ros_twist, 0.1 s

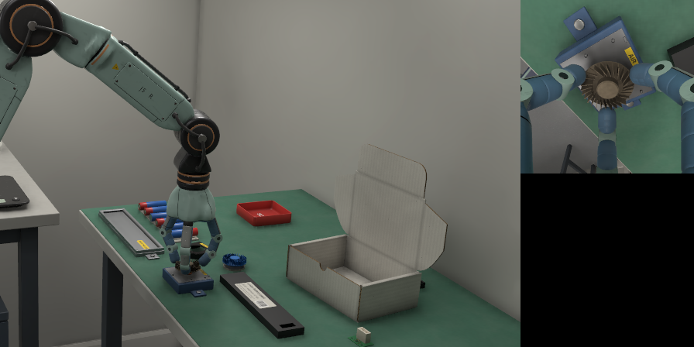R 373 -183 47, -1 1 -100, 17 -98 -1, 44, tips 0 -30 146, 27 15 146, -26 15 146. Base. Camera -679 -1294 683, 71 64 -29, 68 -73 7

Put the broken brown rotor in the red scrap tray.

twist: {linear: {x: 0.002, y: 0.000, z: 0.063}, angular: {x: 0.00, y: 0.00, z: 0.00}}
gripper: {position: 0.030}
thumb: {thumb_x: 0.000, thumb_y: 0.000, thumb_z: 0.000}
index: {index_x: 0.000, index_y: 0.000, index_z: 0.000}
middle: {middle_x: 0.000, middle_y: 0.000, middle_z: 0.000}
cmd_vel: {linear: {x: 0.000, y: 0.000}, angular: {z: 0.00}}
